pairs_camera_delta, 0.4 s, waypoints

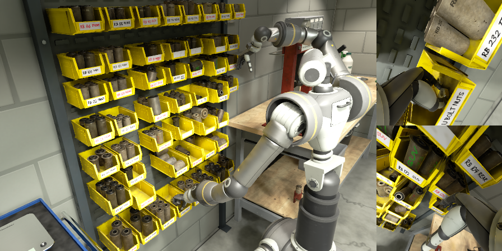R 291 -294 1403, 5 92 39, -56 -30 78, 81, tips 13 -10 103, 18 89 104, 3 90 105, -11 90 102, -24 88 86. L -57 452 1464, -34 90 28, 59 43 -68, 11, tips 13 -24 104, 13 -57 105, 5 -38 53, -8 -35 47, -18 -35 43. Camera 1619, -5 -92 -39

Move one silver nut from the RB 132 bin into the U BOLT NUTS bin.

R: position x=+0 y=+0 z=+0 | L: position x=+3 y=-20 z=-12 rotation rx=+2.5 ry=-0.9 rz=+1.9 grip=+5 thumb thumb_x=+0 thumb_y=+5 thumb_z=+0 index index_x=+0 index_y=-2 index_z=+0 middle middle_x=+0 middle_y=+0 middle_z=+1 ring ring_x=+0 ring_y=+0 ring_z=+1 little little_x=+0 little_y=+0 little_z=+1
